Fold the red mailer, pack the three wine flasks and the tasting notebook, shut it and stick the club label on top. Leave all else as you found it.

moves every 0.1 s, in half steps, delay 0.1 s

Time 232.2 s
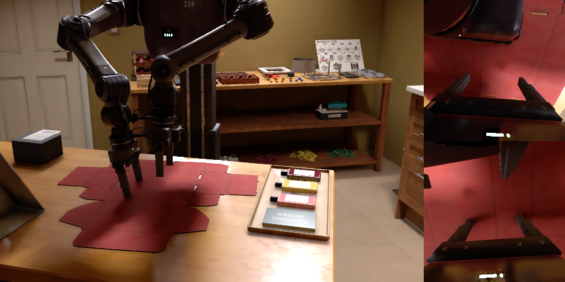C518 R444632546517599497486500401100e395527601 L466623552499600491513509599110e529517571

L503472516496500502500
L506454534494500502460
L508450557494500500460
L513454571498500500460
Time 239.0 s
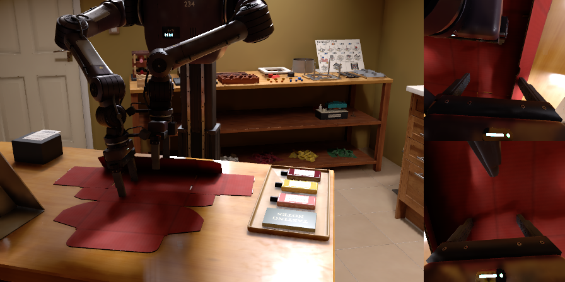C518 R440632546517598497485500401100e393527602 L463620554499600491514509599110e528520571

L499522484
L501512490
L502488506490498501500
L504464526486500501460e522472496
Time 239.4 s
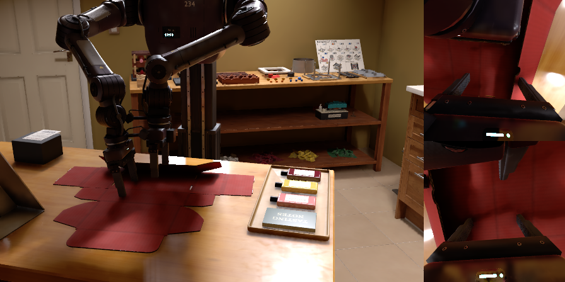C518 R440632546517598497485500401100e393527602 L463620553499600492514508599110e529520571

L508452553488500501460
L513450573494500500460
L522458588504500498460e522480500
L537470597514500499460e526468500
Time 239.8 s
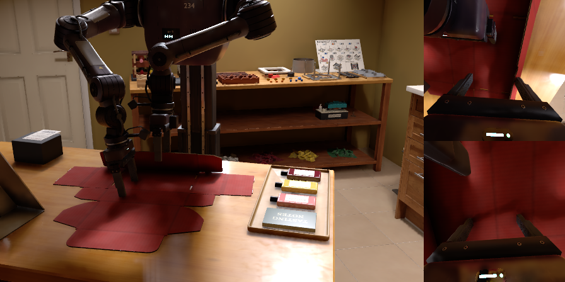C518 R440632546517598497485500401100e393527602 L465612566499599488514512598083e534515570

Re502514502 L569480599508500499460e550468501
L600490595496500500460e572484507
L614504586482500503460
L613522572472500504468
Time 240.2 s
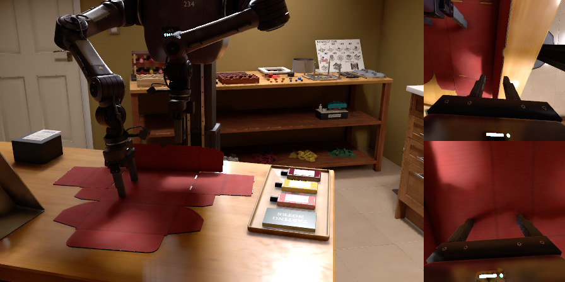C518 R440632546517598497485500401100e393527602 L482608586499599489514512598025e547511572

L599552543468500506500
L578576509470500506500e562566524
L550584477474500504500e578572537
L527578460478500502500e573556541
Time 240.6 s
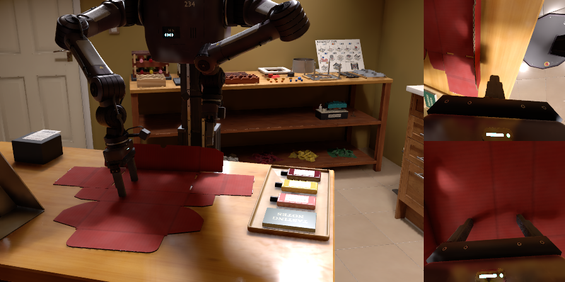C518 R440632546517598497485500401100e393527602 L502623593494593464513536592000e562523577

L512546469486500499500e542532525
L501514486494500500500
L494500496
hold
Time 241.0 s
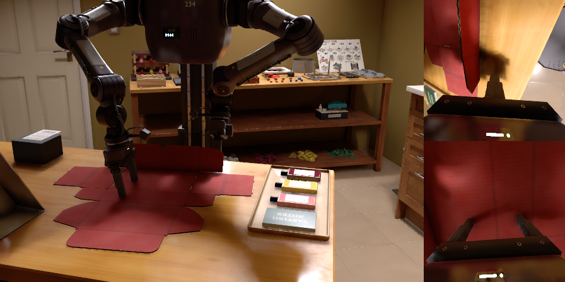C518 R440632546517598497485500401100e393527602 L504629589494591458513542590000e567527581

hold
hold
R497526508 L494502474e513502509
R497522508 L490502447e523502514
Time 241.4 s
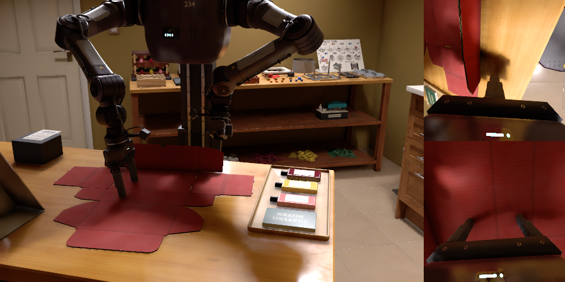C518 R440632546517598497485500401100e393527602 L504629586494591458513542590000e568528581

L492498441502502506500e545490523
L496492442505504514500e563482540
L488484439511506521500e559478540
L470480438520506523500e531476518
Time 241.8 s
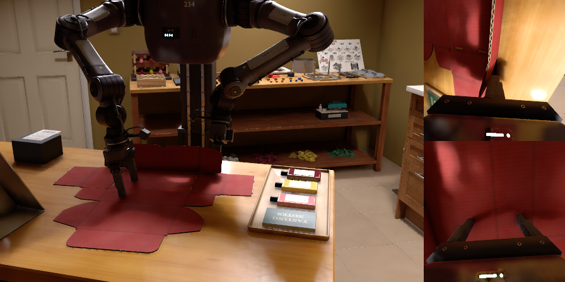C518 R440632546517598497485500401100e393527602 L502628573485592463511539591000e579525588

L448482444545506513500e475494480
L433482457568508501500e429518453
L425490483555504482500e386524436
L425506507525500464500e346518431
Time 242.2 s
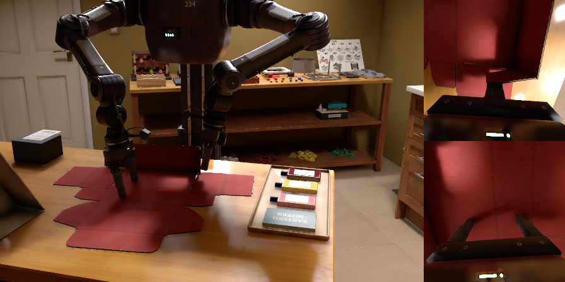C518 R440632546517599497485500401100e392527602 L490625564484599500515502599000e567526580

L432518527504500466500e359508450
L445522540495498482500e403512477
L465522544495498492500e444516492
L481520541
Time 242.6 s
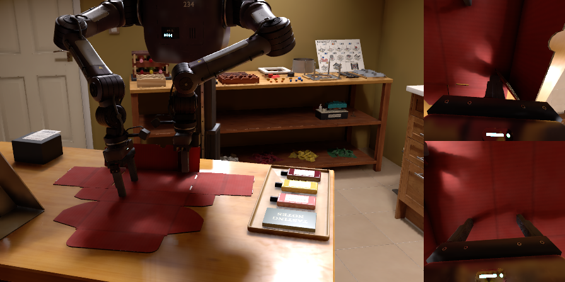C518 R440632546517598497485500401100e392527602 L478630572501600500514500599000e545529573

L495510514
R497522508496498500460 L512498477
R487506509496498500460 L533492456
R473484512496498502460 L553492454
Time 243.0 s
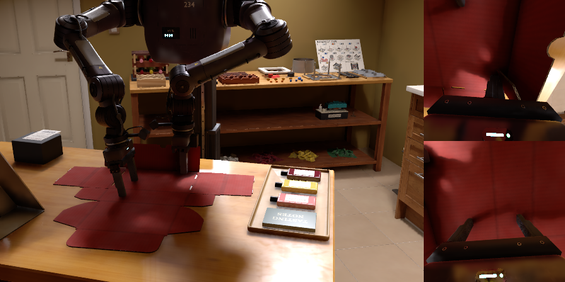C518 R440632546518598497486500401100e391527603 L481630568501600500514500599000e546529574

R442470530499500510500 L565492460
R412466556503500516460 L568492471498502500540
R399474575505500520460e442464534 L543494451498502500540e520484503
R400480581502502522460e443468540 L504494416500500500540e473488490
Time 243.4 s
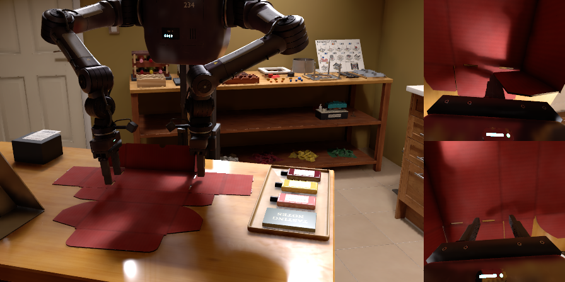C518 R420626559505600498486499401047e378520609 L494629555500600500515500599000e557525576

R408490588495502516460e430476559 L454492417501500508540e447498484
R419498601485500509460 L410492444503500518540
R446502613476500504500 L385498480500500522540
R474504622470500504500 L377506514498498522540
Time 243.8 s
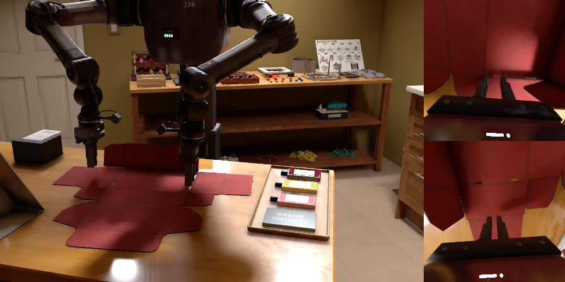C518 R405625577498599487486487402000e359516629 L477628544489599502515500599041e545527573

R504510623468500504500 L412514524499498514540
R530512614464498506500e462540618 L465522514498500506540
R561512574470500506500e488552561 L496528502498500502530
R587514522480502505500 L506530498
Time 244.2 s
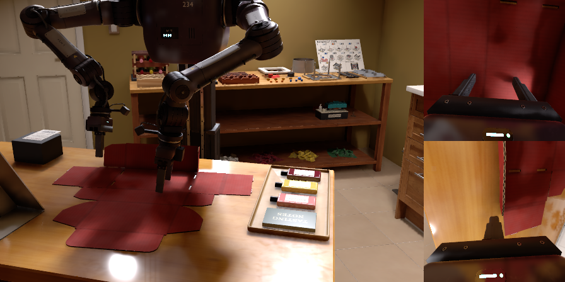C518 R410628601495593463486463408000e350523651 L465632547483599500514502599098e538531573

R575512493488500501500 L506526500
R533506492 L506526500500500500500
R504502498500500500500
hold
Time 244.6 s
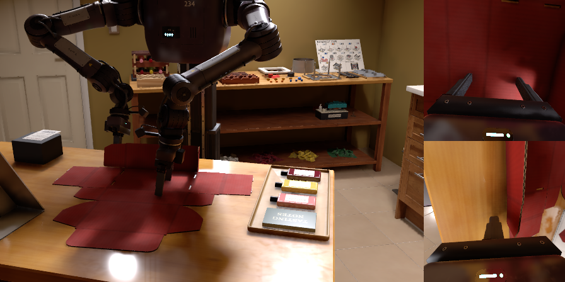C518 R420629601494591458487458410000e354529644 L465632547483598502514500599100e537531573

hold
L506524502
hold
hold
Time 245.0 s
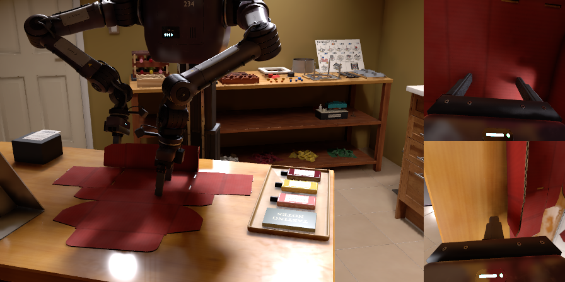C518 R420629600494591458487458410000e354529644 L465632547483599502514500599100e537531573

hold
R500500496
hold
hold
R502500498
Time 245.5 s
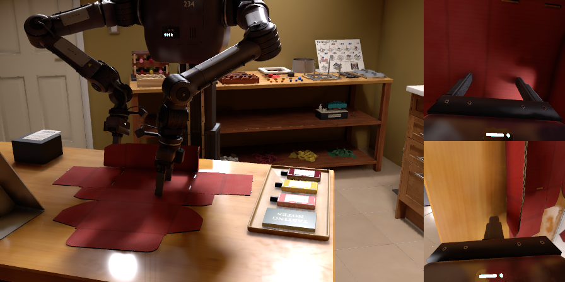C518 R419630600494591458487458410000e354529643 L465632547483599502514500599100e537531573

hold
R500500496
R497500480
R493500461
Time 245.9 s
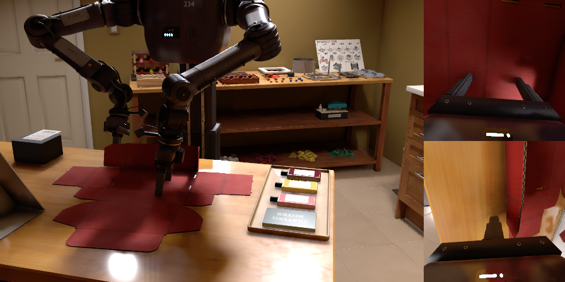C518 R419630599494591458487458410000e354529643 L465632547483599502514500599100e537531573

R487496451500498494500
R484492445499498486500
R492486437504496478500e494476504
R507480432516492473500e504474476
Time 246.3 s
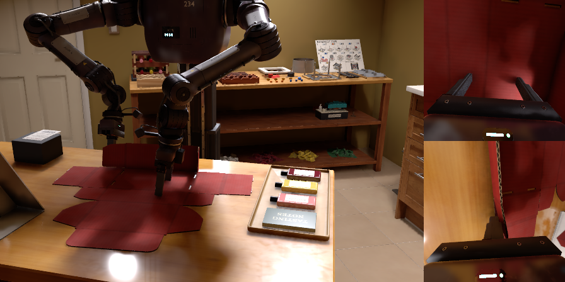C518 R417629588501591459485459410000e353526643 L465632547483599502514500599100e537531573

R531480432542492473500e534476418
R552484439568492479500e569488370
R567492459558498504500
R575506483532502530500
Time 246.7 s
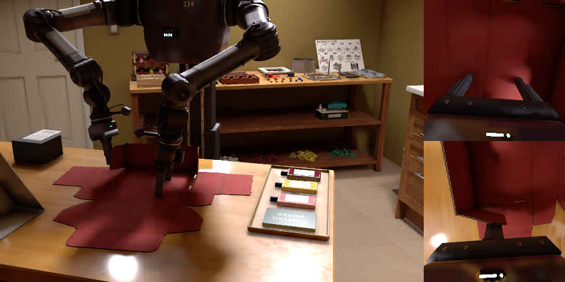C518 R426625574516599496485498401000e366523620 L465632547483599502514500599100e537531573

R572518507512500531500
R561522522501500518500
R544524531497500508500
R528520530 L506524502
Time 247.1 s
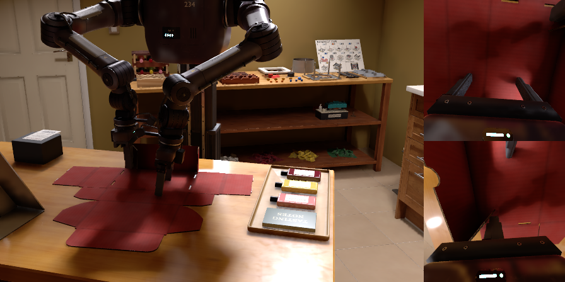C518 R439630577500600500485500401000e381527608 L465632547483598502514500599100e537532573

R505510508 L510510495
R479498479 L521490485496500500510
R454492469 L558478472497488490500e522474496
R438490476 L594472468499474482500
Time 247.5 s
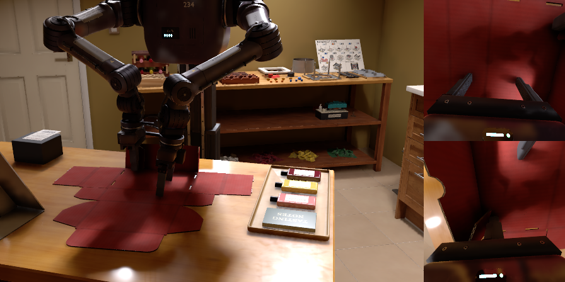C518 R435630575500600500485500401000e380527609 L471631543486599501510500599100e540529573

R427492489 L614474474500462478500
R422494495498500500540e464480526 L616480482502452478500
R428488493498500500540 L606486497503430486500
R439484490500502500540 L601492511500406496500
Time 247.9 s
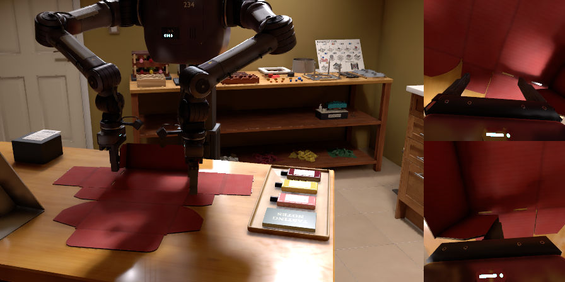C518 R421629572500600500485500401000e371522615 L492626539499600500479500598110e553526575

R449484486502534500540 L592500528500396500500e582510532
R453486487502576498540 L580504538502394502500e574508535
R455492491502598498540 L565504545504394504500e568512539
R456496495500602498540 L553506550504396504500e561512540
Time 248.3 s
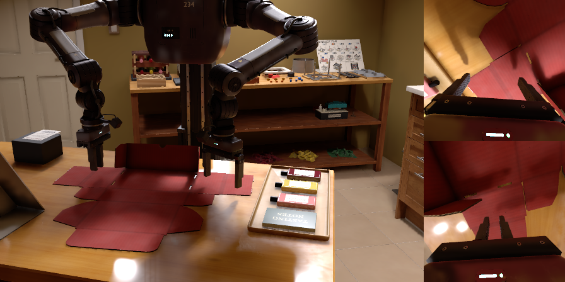C518 R409626569501600501449501414037e366522621 L512626545499600500415499553110e571528583

R456500499500602500540 L532504534502430502500
R454504501502602498540 L511500513500474500500
R454508501502602498538
R458510503502598498500e489512521 L498502502
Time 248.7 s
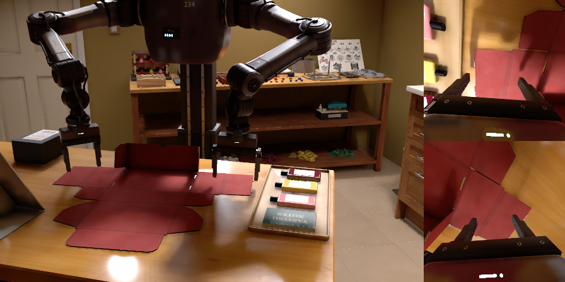C518 R398626568503600500401503485101e362527626 L517627551497600500401497514110e577529587

R474518504500566498500 L500514502500500500500
R494528504500526500500 L502530504
R504530502 L500532504
R506522502 L498522502
